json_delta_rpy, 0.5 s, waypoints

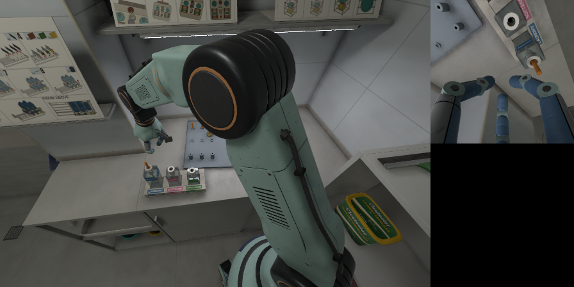R 519 262 1068, 17 10 -98, -17 98 7, 26, tips 0 -21 146, 18 10 147, -18 11 147. Base. Camera 41 182 1561, 61 -24 -76, -37 -93 0

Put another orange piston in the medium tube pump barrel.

{"arm": {"position": {"x": 125.5, "y": -133.0, "z": -22.3}, "rotation": {"roll": 1.6, "pitch": -3.0, "yaw": -18.9}, "thumb": {"thumb_x": 0.0, "thumb_y": -0.1, "thumb_z": 0.0}, "index": {"index_x": 0.1, "index_y": 0.1, "index_z": 0.0}, "middle": {"middle_x": -0.1, "middle_y": 0.1, "middle_z": 0.0}}, "base": {"forward": -0.1, "left": 0.2, "turn_left": 0.0}}
